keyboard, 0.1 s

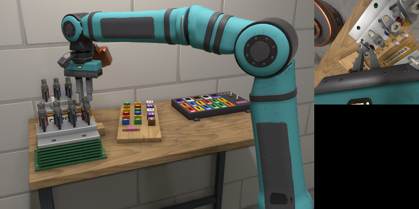R -235 339 977, 0 100 0, -97 0 23, 18. Base. Camera 531, 0 35 94, 100 0 0

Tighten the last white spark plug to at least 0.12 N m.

> e12 x18
